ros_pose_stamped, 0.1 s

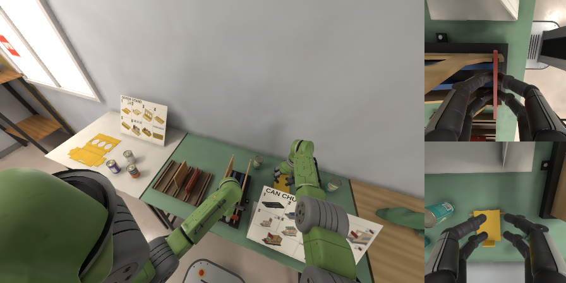R 636 -167 128, 0 0 -100, -1 100 0, 29, tips 18 -22 147, 18 23 147, -18 22 147, -18 -22 146. L 377 64 80, 1 0 -100, -100 1 -1, 0, tips 18 8 146, 18 -8 146, -18 -8 146, -18 8 146. Base. Camera 108 30 872, 64 26 -73, 37 -93 0
right_pose: {position: {x: 0.6356, y: -0.1668, z: 0.1284}, orientation: {x: 0.005, y: -1.000, z: 0.002, w: 0.002}}
right_gripper: {position: 0.0292}
right_thumb: {thumb_x: 0.0183, thumb_y: -0.0225, thumb_z: 0.1470}
right_index: {index_x: 0.0184, index_y: 0.0227, index_z: 0.1470}
right_middle: {middle_x: -0.0184, middle_y: 0.0222, middle_z: 0.1470}
right_ring: {ring_x: -0.0184, ring_y: -0.0221, ring_z: 0.1464}
left_pose: {position: {x: 0.3769, y: 0.0643, z: 0.0799}, orientation: {x: -0.703, y: 0.712, z: -0.004, w: 0.002}}
left_gripper: {position: 0.0000}
left_thumb: {thumb_x: 0.0184, thumb_y: 0.0076, thumb_z: 0.1458}
left_index: {index_x: 0.0184, index_y: -0.0084, index_z: 0.1462}
left_middle: {middle_x: -0.0184, middle_y: -0.0077, middle_z: 0.1461}
left_ring: {ring_x: -0.0184, ring_y: 0.0082, ring_z: 0.1458}
base: {forward: 0.0000, left: 0.0000, turn_left: 0.000}

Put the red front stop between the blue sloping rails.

right_pose: {position: {x: 0.6356, y: -0.1667, z: 0.1283}, orientation: {x: 0.005, y: -1.000, z: 0.003, w: 0.002}}
right_gripper: {position: 0.0293}
right_thumb: {thumb_x: 0.0183, thumb_y: -0.0218, thumb_z: 0.1472}
right_index: {index_x: 0.0184, index_y: 0.0228, index_z: 0.1469}
right_middle: {middle_x: -0.0184, middle_y: 0.0224, middle_z: 0.1470}
right_ring: {ring_x: -0.0184, ring_y: -0.0222, ring_z: 0.1463}
left_pose: {position: {x: 0.3779, y: 0.0642, z: 0.0744}, orientation: {x: -0.702, y: 0.712, z: -0.005, w: 0.002}}
left_thumb: {thumb_x: 0.0184, thumb_y: -0.0089, thumb_z: 0.1367}
left_index: {index_x: 0.0184, index_y: 0.0156, index_z: 0.1332}
left_middle: {middle_x: -0.0184, middle_y: 0.0202, middle_z: 0.1302}
left_ring: {ring_x: -0.0184, ring_y: -0.0150, ring_z: 0.1338}
base: {forward: 0.0000, left: 0.0001, turn_left: 0.000}
